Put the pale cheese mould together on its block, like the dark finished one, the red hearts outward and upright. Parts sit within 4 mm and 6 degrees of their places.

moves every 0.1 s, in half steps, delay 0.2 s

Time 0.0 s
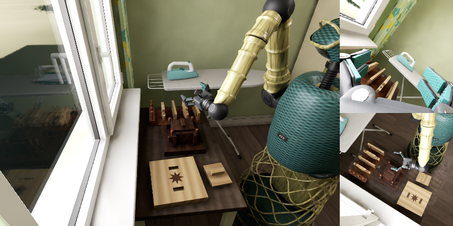C533 R531618479461508592584462539112e612519472

hold
R500496500
R500486500e500486500
R500472500e498472499
R501460498e500460500
R501452498e505456504
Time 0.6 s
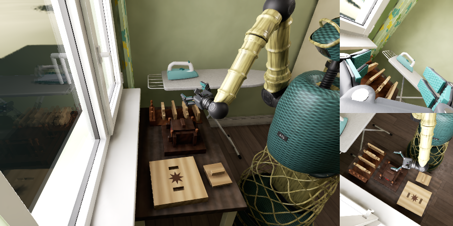C533 R531616479461508592584462539112e612518472

R500448500e506454505
R502454501e503458502
R500460500e500460500
R500462500e498460499
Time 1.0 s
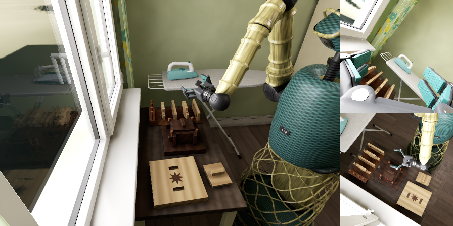C533 R531605479461508592584462539112e613509472

R500460500e498460499
R501458498e500460500
R501460498e500460500
R500460500e498460499
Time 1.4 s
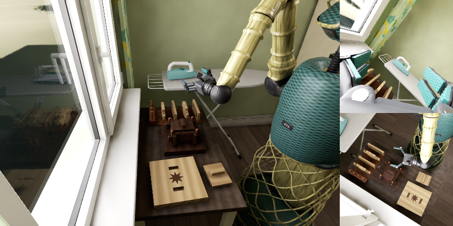C533 R531596479461508592584462539112e613500472

R500460500e498460499
R500460500e500460500
R500464500e497462498
R500474500e492466494
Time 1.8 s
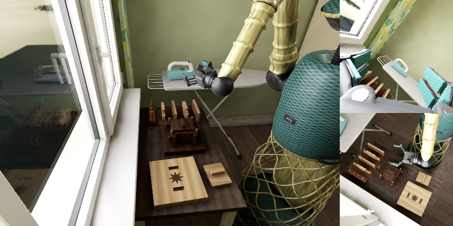C533 R531587479461508592584462539112e613491472

hold
hold
hold
hold
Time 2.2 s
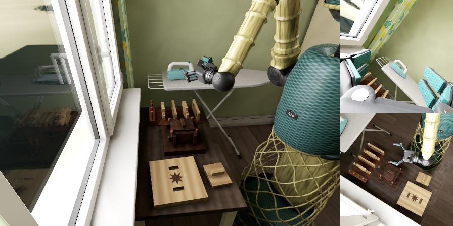C533 R531583479461508592584462539112e612484472

hold
hold
hold
R500500503
R498502506497500500500
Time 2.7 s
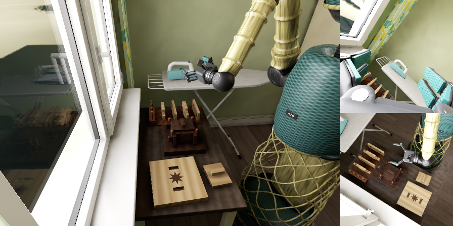C533 R531583479461508592584462539112e612484472

R494504511494500501500
R494504515494502501500e486498525
R493506520494502501500e482498531
R489508522493502500500e484500535
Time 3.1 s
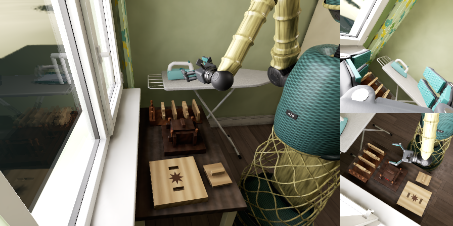C533 R531584480461510592584463540112e612484473

R489510524490502500500e483500540
R488512529489502502500e479500544
R488516533489502502500e478502549
R486520535489504502500e476506555
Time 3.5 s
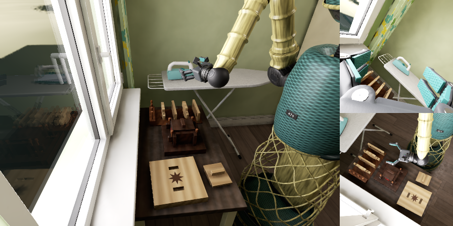C533 R528586486463516591585466540112e608484481

R487520538487504500500e476506559
R486522539484504501500e475506564
R486526542484504501500e472508567
R486530545484506501500e472514571
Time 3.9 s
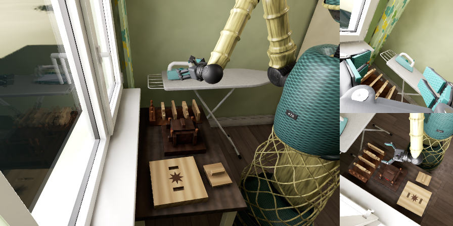C533 R525590494465524591586471541112e603485493

R488534546483506502500e474516575
R487538548483506502500e474518578
R488540549482506501500e473522580
R491542548482506501500e476524582
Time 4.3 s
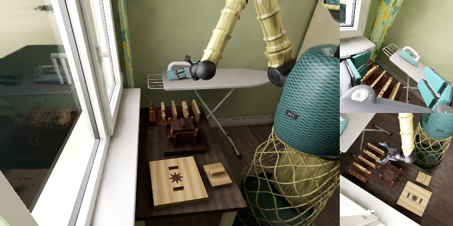C533 R522598504469535588588477541112e597487508

R492544547482508501500e478528583
R495548546482508501500e478534583
R495550546482508501500e479536584
R498552546482508501500e480538583
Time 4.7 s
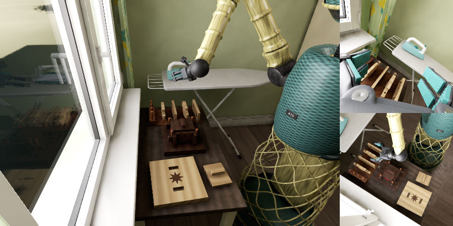C533 R520607515473547584591483538112e591493526

R499556544482510501500e483542582
R502558541482510501500e486544579
R504558541483510502500e488546579
R507556538483510502500e490548577
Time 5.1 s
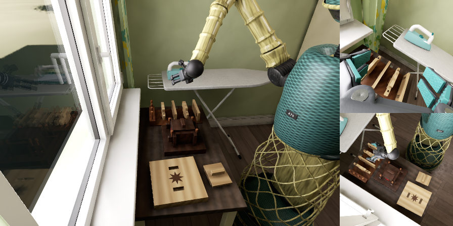C533 R519620525478558578594489534112e587501544

R508558533482510501500e494550575
R510558530483510500500e496550569
R511556528484508501500e497550568
R511554526486508502500e498548563
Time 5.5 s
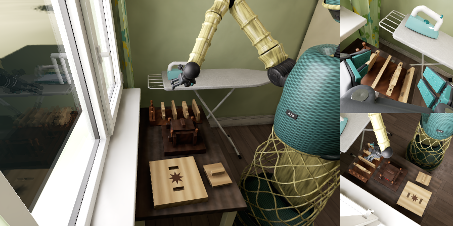C533 R521633533484568571596494527112e584512561

R513554522486510502500e500550557
R514552521487510500500e502550554
R514548518487508500500e504546551
R514544515487508500500e505544546
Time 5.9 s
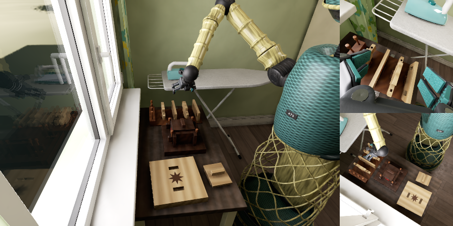C533 R523645539488575565598498521112e583523575

R516542512488508499500e504542541
R514538511490506500500e505538536
R511534508492506501500e505534534
R511530506493506500500e504532528
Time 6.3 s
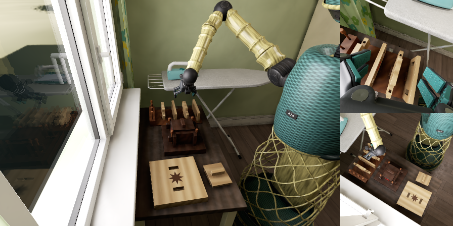C533 R526656543492581558599499515112e584533585

R511526506494504498500e505528524
R509520504496504499500e504522521
R508514503496504502500
R506512499497502500500
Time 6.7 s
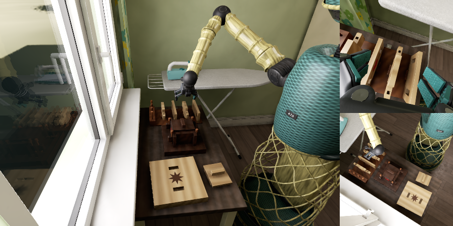C533 R528662544494584554599499511112e585540591

R503508500
hold
hold
hold
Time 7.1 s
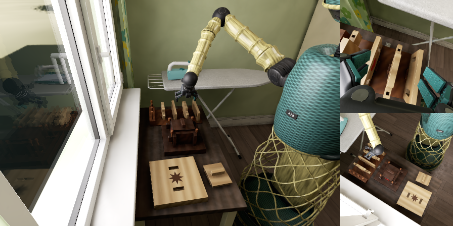C533 R529665545495585553600500510112e585543593

R501498498
hold
R502498497
hold
R501498498
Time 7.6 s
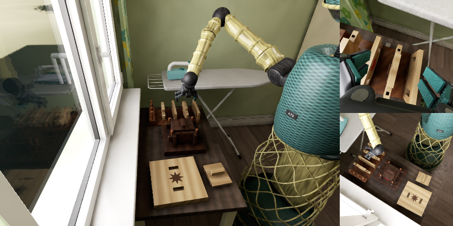C533 R529664545495585553600500510112e585542593

hold
hold
R501512498499502502460
R501526498499502502460
R502544501500500500460
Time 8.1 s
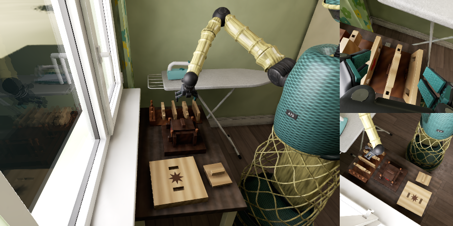C533 R529665545495585553600500510112e585542593

R502556501500500500460
R503558500499500502478
R503552500
R503538500
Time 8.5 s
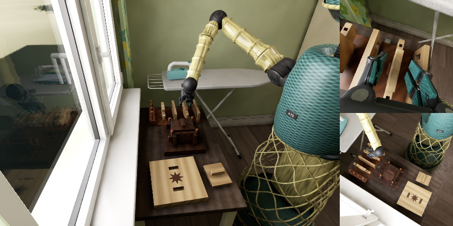C533 R529675545495585553600500509046e581546592

R501524498
R501510498
hold
hold
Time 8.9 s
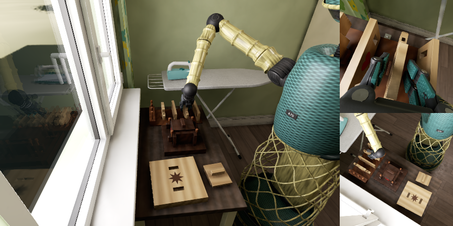C533 R530683545495585552600501509045e576551590

R501498498500500500460
R501500498500500500460
R501500498500500500460
R500498500500500500476
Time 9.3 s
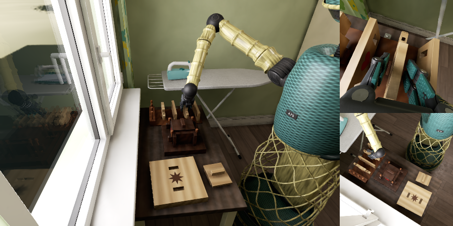C533 R530683545494585552600501509035e576551590

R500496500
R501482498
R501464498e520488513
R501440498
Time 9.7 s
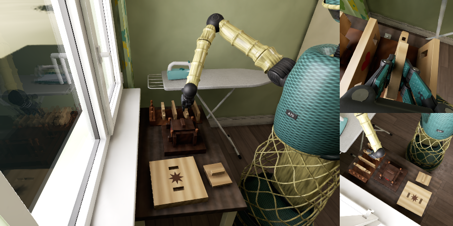C533 R530682545495585552600501509018e576551590

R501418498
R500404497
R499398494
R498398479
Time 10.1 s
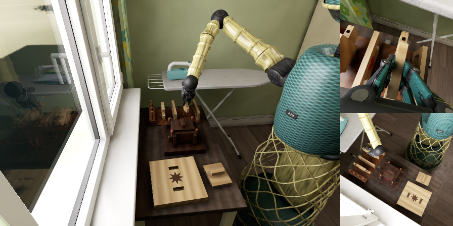C533 R530668545494586552600501509018e584546594

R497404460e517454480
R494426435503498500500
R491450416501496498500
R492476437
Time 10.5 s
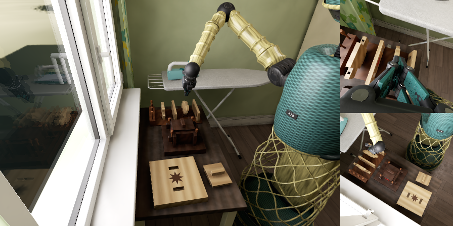C533 R529647538494585552600501509000e592536593

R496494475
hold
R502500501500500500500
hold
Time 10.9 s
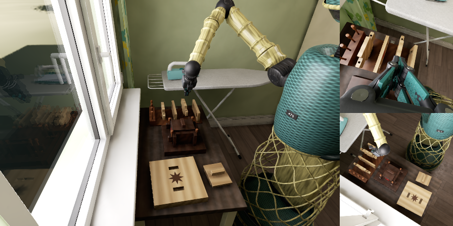C533 R528642528494585552599501511000e587529584

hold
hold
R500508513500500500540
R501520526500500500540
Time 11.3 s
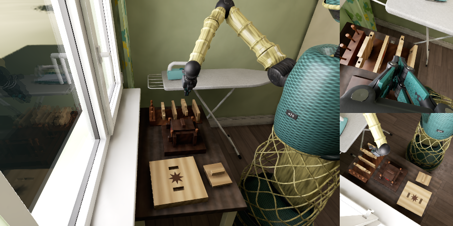C533 R528642528494585552599501511000e586529584

R502532541500500500540
R502542554500500500521
R501552566
R500560570502498501500
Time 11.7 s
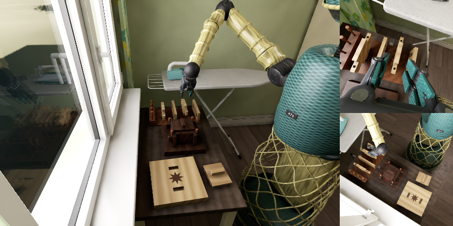C533 R528648535494585552599501511045e588532588

R502564564
R504564555e508544533
R502552537
R501538518
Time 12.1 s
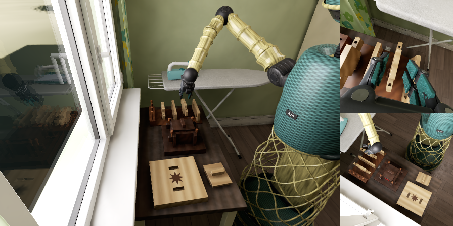C533 R528661550493585552599501512045e591541596

R502518504
R501504498
hold
hold
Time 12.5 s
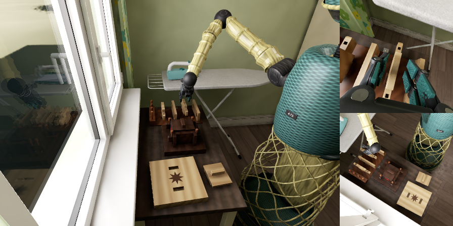C533 R529669554493585553599501512045e590546599

hold
hold
R502514497
R502534497
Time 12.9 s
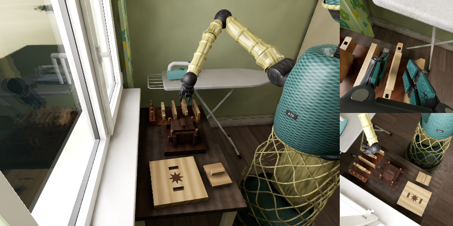C533 R528669554493585553599501512045e590546599

R501550498502500501500
R500558500
R501548498
R502532497
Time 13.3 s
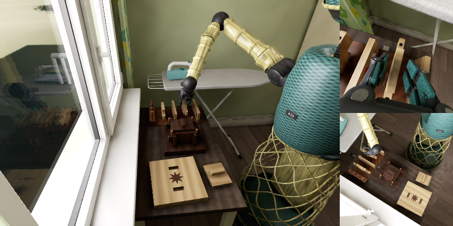C533 R529677554493584553599501512045e586549598

R503514500
hold
hold
hold
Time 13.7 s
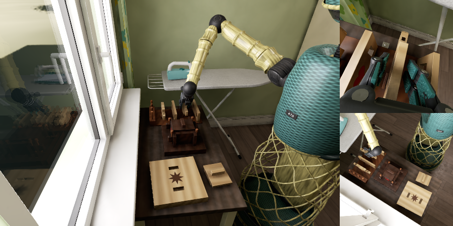C533 R529683554493584553599501512045e582553597

R500498497500500500460
R501498498500500500460
R501498498500500500460
R501498498500500500471
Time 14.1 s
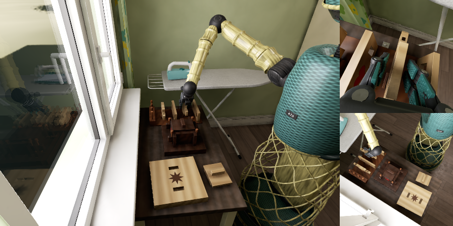C533 R529683554493584553599501512039e582553597

R500500500
hold
R500496500
R501484498
R501466498
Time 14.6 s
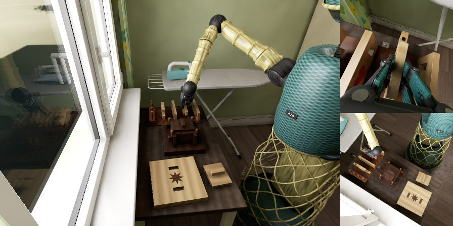C533 R529683554493584553599501512018e582553597

R501440498
R501418498e540464513
R500404497
R499400494
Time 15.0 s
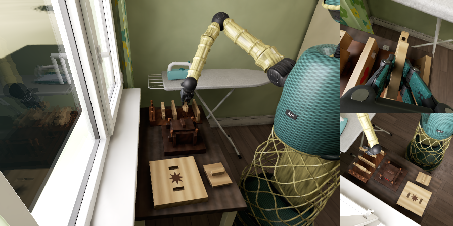C533 R529674554492585553599501512018e586549598

R498400479
R498406463
R494422438
R492444417500498500500
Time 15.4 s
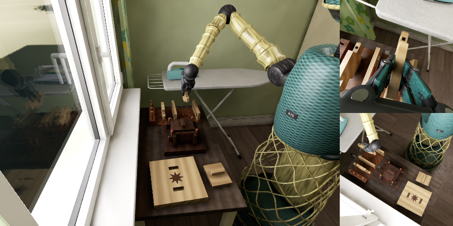C533 R529652551492585553599502512018e596539599

R490470403500494500500e451468436
R491488396500490500500e441474428
R491496396500484500500e442476424
R489498394500478500500e448478423
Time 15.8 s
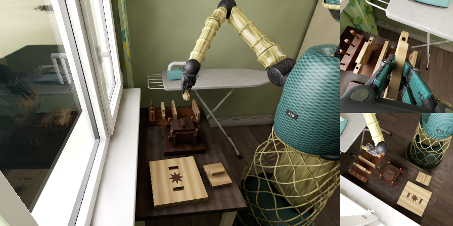C533 R527642532491584553599502515018e590530588

R490500393498474499500
R490500393497470500500
R489500394497468500500
R489500394497466500500
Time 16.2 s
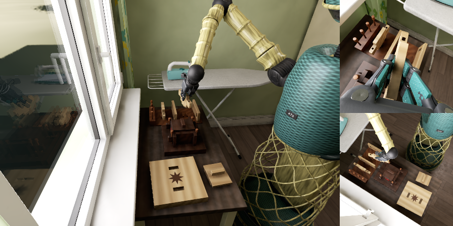C533 R525642509482584551595501531018e578524570

R490500393497466500500
R490500393498466499500
R490500393500466500500e468498429
R490500393499466502500e470500433
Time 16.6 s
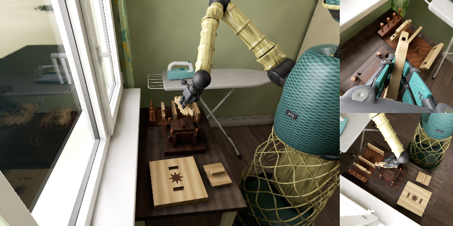C533 R522642486470584545584501554018e570520553

R490502393497466500500
R489500392498464499500
R489500392498464499500
R490502393497466500500
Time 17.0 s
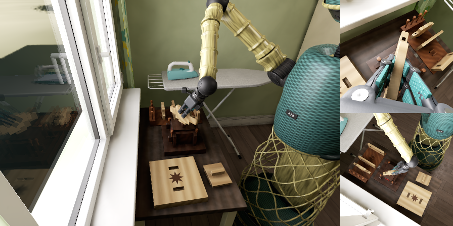C533 R520642463460584536568501573018e564519537

R490500393497466500500
R490500393500466500500
R490500393499466502500
R492502391497464500500
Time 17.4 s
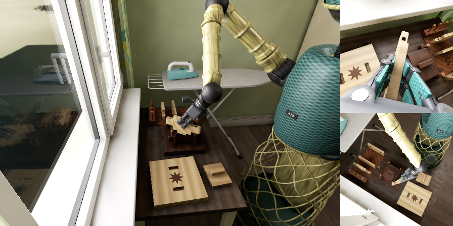C533 R517642440453584525547501588018e560520522

R492500391497464500500
R490500393498466499500
R490502393498466499500
R490510393497466500500
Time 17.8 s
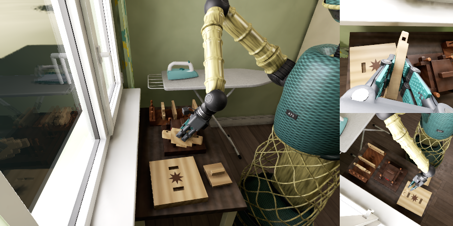C533 R515642417448584512523500597018e557522508

R491526398499466502500
R492546407499468502500
R493570430497474500500
R496588455497480500500
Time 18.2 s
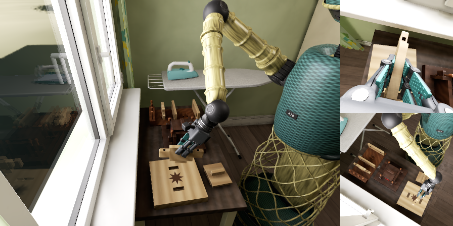C533 R513646394447585500499500600018e554527494

R500596477497484500500
R502592491497490500500
R501572498500494500500
R502550501
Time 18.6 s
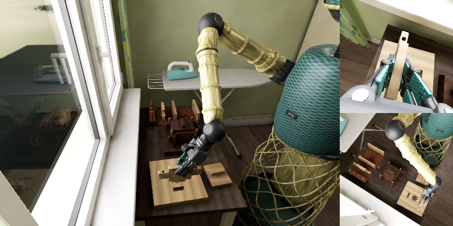C533 R512665386447584492485501599018e548539484

R503524500
hold
hold
hold
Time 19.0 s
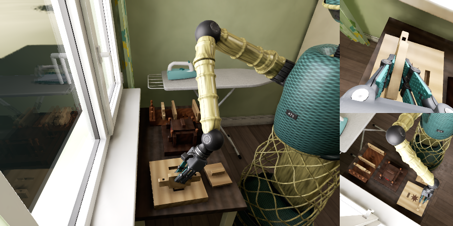C533 R512674386447584491484500599018e545546481

hold
hold
R500500500
R499500502
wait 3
R501502498
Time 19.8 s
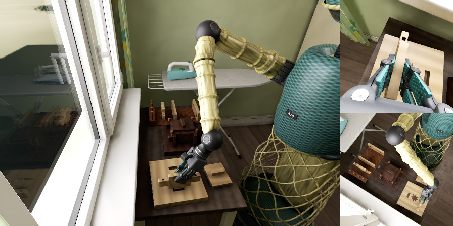C533 R512674386447585491484500599018e544546481

R500506497
R498508499
R500508500
R500508500
R501510498
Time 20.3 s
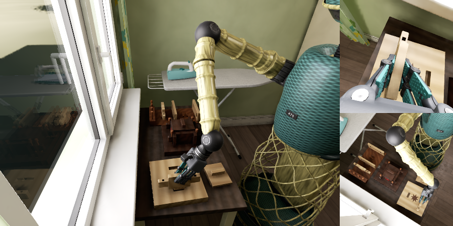C533 R512675386447585491484500599018e544547481

R503512500
R502512501
R502510501
R500508500
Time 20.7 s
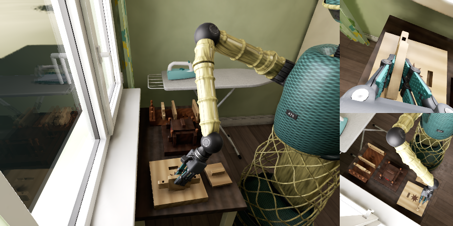C533 R512678385447584491484500599018e544549480

hold
hold
R500500500500500500527
hold
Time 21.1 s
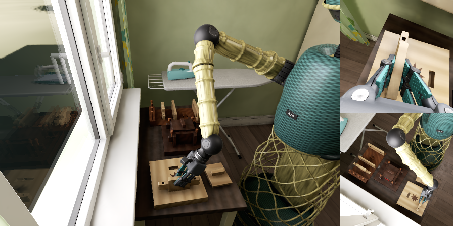C533 R512679385447584491484500599018e543550479

hold
hold
R500498500
R500484500
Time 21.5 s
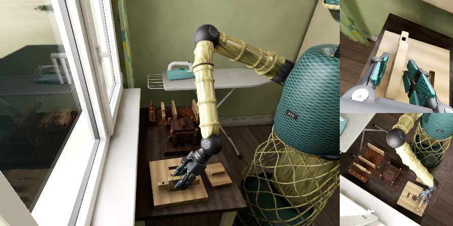C533 R512680385447584491484500599045e543550479

R500466500
R502440501
R500424507
R496424529
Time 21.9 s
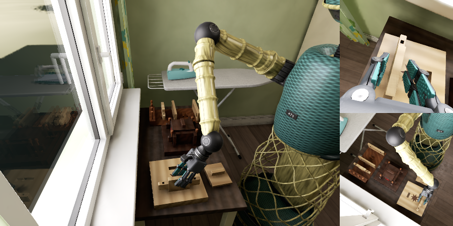C533 R511674386447584491484500599045e544547481

R492438557
R488456583500506500500
R484474598500510500500
R483486602500516500500
